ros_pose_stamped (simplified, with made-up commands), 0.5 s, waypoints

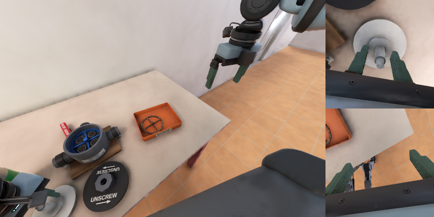R 468 -337 250, 0 0 -100, 0 -100 0, 110. L 329 285 47, 0 0 -100, -89 45 0, 44. Base. Camera 213 -25 462, 66 -22 -72, -31 -95 0
right_pose: {position: {x: 0.4684, y: -0.3366, z: 0.2499}, orientation: {x: 1.000, y: 0.000, z: 0.000, w: 0.000}}
right_gripper: {position: 0.1100}
left_pose: {position: {x: 0.3288, y: 0.2853, z: 0.0469}, orientation: {x: 0.525, y: -0.851, z: 0.001, w: 0.002}}
left_gripper: {position: 0.0438}
base: {forward: 0.0000, left: 0.0000, turn_left: 0.000}

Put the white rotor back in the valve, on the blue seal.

right_pose: {position: {x: 0.4686, y: -0.3365, z: 0.2499}, orientation: {x: 1.000, y: 0.000, z: 0.000, w: 0.000}}
left_pose: {position: {x: 0.3290, y: 0.2863, z: 0.0459}, orientation: {x: 0.525, y: -0.851, z: 0.001, w: 0.002}}
left_gripper: {position: 0.0000}
